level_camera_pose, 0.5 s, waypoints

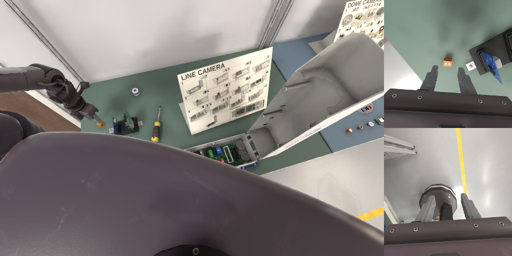R 526 553 -190, 0 100 0, 18 0 -98, 50. L -455 689 352, 0 100 0, 95 0 -32, 39. Base. Head 20 66. Camera 1607, 0 91 41, 100 0 0
R632638203500600500518500402050 L386672338500600500595500468039 B500500500 E500500

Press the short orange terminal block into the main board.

L386684338500600500594500467010
